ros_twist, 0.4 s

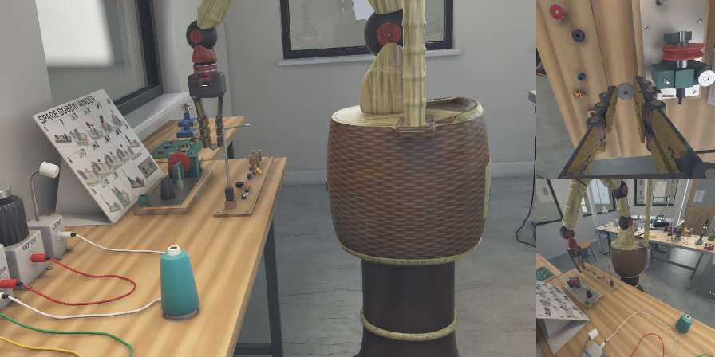R 517 -14 123, -1 -1 -100, 100 6 -1, 22. Base. Camera -76 1525 471, 27 -92 -28, -96 -26 -7

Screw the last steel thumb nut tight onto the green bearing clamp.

twist: {linear: {x: 0.125, y: 0.020, z: 0.036}, angular: {x: 0.00, y: 0.01, z: 0.94}}
gripper: {position: 0.014}
cmd_vel: {linear: {x: 0.000, y: 0.000}, angular: {z: 0.000}}
